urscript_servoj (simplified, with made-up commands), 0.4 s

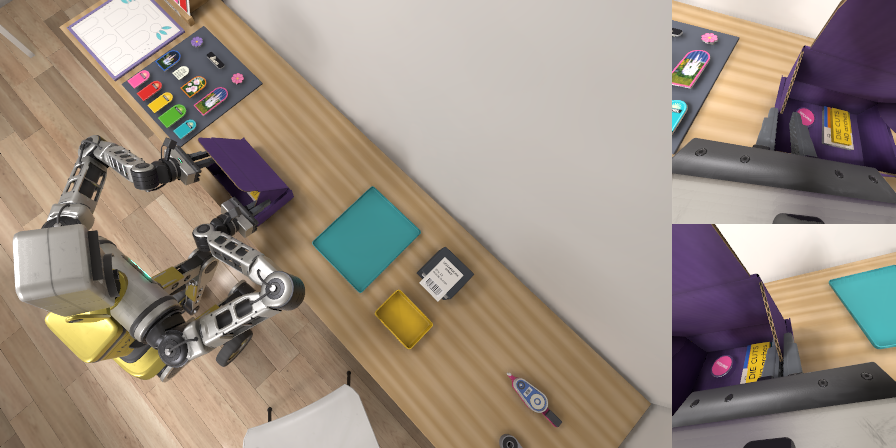R joints 109 28 -109 132 -145 97 113, 471 -99 116, 90 -12 -41, -13 -99 1, 3. L joints 68 43 -56 134 -143 95 63, 473 128 131, 81 -11 -58, -15 -99 -1, 18. Torso joints 237. Base. Camera 343 -481 1130, 20 16 -97, 62 -78 0
right: servoj([1.8986, 0.4963, -1.9106, 2.2975, -2.5349, 1.6949, 1.9745])
right: rq_move(249)
left: servoj([1.1804, 0.7474, -0.9784, 2.3302, -2.4900, 1.6523, 1.0939])
left: rq_move(212)
set_torso([0.237])
set_base([0.000, 0.000, 0.0000])

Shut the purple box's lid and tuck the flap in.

right: servoj([1.9001, 0.5017, -1.9068, 2.2960, -2.5220, 1.6869, 1.9679])
right: rq_move(248)
left: servoj([1.3902, 0.7327, -0.9083, 2.3184, -2.1001, 1.7817, 0.9749])
left: rq_move(115)
set_torso([0.236])
set_base([0.000, 0.000, 0.0002])
